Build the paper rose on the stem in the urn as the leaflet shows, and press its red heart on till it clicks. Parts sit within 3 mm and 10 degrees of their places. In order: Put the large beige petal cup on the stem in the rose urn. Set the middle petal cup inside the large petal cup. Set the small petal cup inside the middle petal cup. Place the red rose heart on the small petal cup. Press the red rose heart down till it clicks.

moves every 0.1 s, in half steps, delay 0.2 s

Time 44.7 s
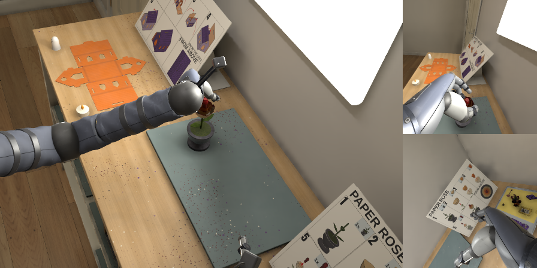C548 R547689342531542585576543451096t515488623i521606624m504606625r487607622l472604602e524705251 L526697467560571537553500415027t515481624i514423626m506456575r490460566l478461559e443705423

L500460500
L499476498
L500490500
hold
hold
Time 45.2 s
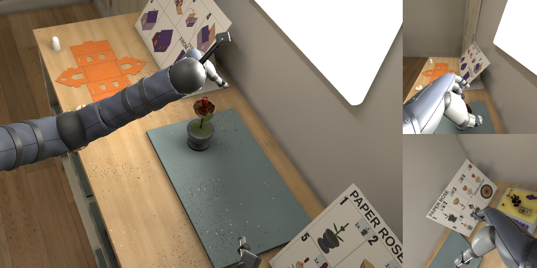C548 R548689342531542585576543451096t515488623i521606624m504606625r487607622l472604602e524705251 L526685467560571537553500415051t515498624i515409625m506456575r490460566l478461559e446700423

hold
hold
hold
hold
hold
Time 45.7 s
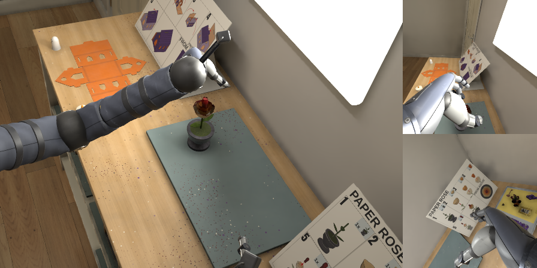C548 R548689342531542585576543451096t515488623i521606624m504606625r487607622l472604602e524705251 L526685467560571537553500415051t515498624i515409625m506456575r490460566l478461559e446700423

hold
hold
hold
hold
hold
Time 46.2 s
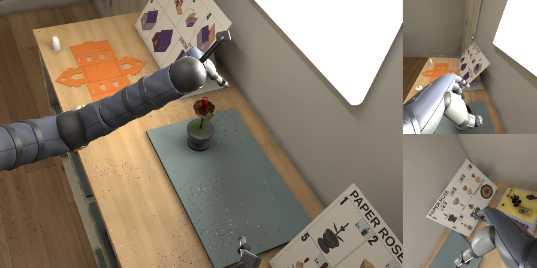C548 R548689342531542585576543451096t515488623i521606624m504606625r487607622l472604602e524705251 L526685467560571537552500415051t515498624i515409625m506456575r490460566l478461559e446700423

done
